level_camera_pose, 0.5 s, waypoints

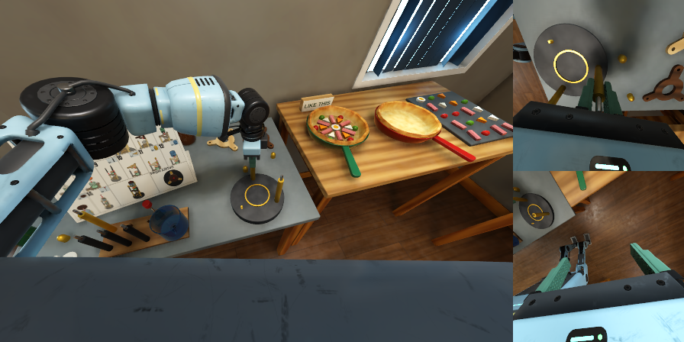R 371 85 169, 0 100 0, 100 0 -1, 110. L -13 455 378, 0 100 0, 1 0 100, 18. Base. Head 1 54. Camera 1353, 0 80 59, 100 0 0
R593521292500600500600500499110 L497614344500600500501500600018 B500500500 E500500

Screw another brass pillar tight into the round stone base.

L497614344500600500593500538014
